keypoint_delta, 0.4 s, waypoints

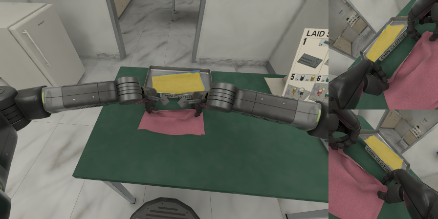R 131 499 380, 2 100 -1, -11 2 99, 28, tips 18 38 125, 22 80 126, 4 82 126, -10 40 66, -22 39 59. L -61 500 403, -2 100 -1, -30 -1 -95, 0, tips 15 -33 125, 21 -44 116, 5 -41 110, -10 -41 63, -21 -39 57. Base. Head 6 49. Camera 515, 0 78 62, 100 0 0

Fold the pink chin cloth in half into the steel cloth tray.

R501502500498501516502500483t500500500i500478496m499486497r500500500l500500499 L500503500499500498499500498t501496499i499506496m500501500r500500500l500500500 B500500500 E501500
